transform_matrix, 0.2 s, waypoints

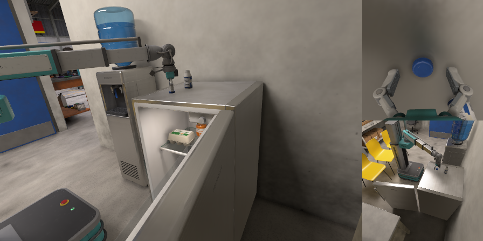R 700 -480 864, 0 0 -100, 76 65 0, 68. Camera -59 -1059 1036, 77 54 -34, 55 -83 -10
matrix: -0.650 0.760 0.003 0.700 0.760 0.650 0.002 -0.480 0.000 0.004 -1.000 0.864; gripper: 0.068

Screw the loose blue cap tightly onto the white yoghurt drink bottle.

matrix: -0.650 0.760 0.003 0.699 0.760 0.650 0.002 -0.480 0.000 0.004 -1.000 0.864; gripper: 0.030
